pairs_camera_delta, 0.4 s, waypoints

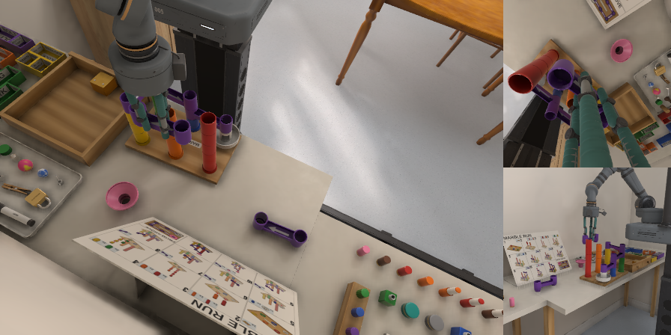R -205 -94 662, -11 50 86, -39 77 -50, 38. Base. Camera 791, 11 -48 -87

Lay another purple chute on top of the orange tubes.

position x=-43 y=-73 z=+16 rotation rx=+1.3 ry=-0.3 rz=-0.7 grip=-6 | base forward=+0 left=+0 turn_left=+0.0
